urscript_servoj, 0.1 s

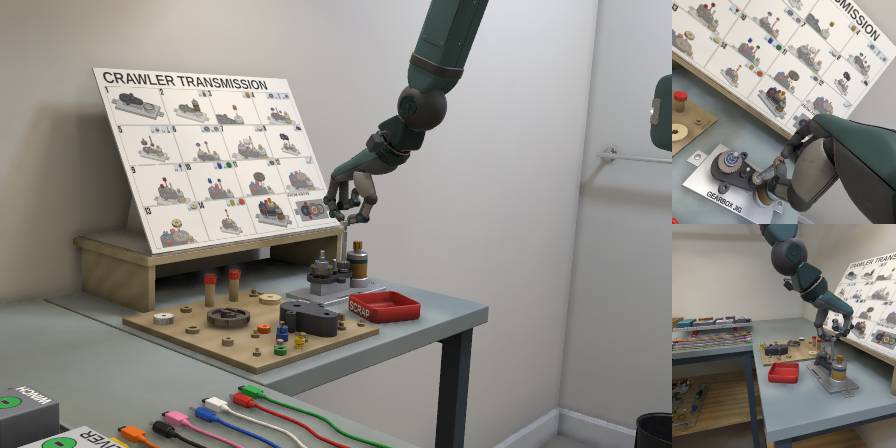R joints 18 55 105 -20 7, 615 -159 116, 6 6 -100, 92 -40 4, 3, tips 18 33 106, 19 59 108, 6 44 63. Torso joints 852. Base. Camera 125 1036 336, 39 -91 -17, -92 -40 5
servoj([0.3115, 0.9591, 1.8406, -0.3438, 0.1209])
rq_move(246)
set_thumb([0.018, 0.033, 0.106])
set_index([0.019, 0.059, 0.108])
set_middle([0.006, 0.044, 0.063])
set_torso([0.852])
set_base([0.000, 0.000, 0.0000])

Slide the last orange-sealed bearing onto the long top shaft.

servoj([0.3127, 0.9670, 1.8375, -0.3485, 0.1200])
rq_move(254)
set_thumb([0.018, 0.038, 0.104])
set_index([0.020, 0.053, 0.105])
set_base([0.000, 0.000, -0.0001])
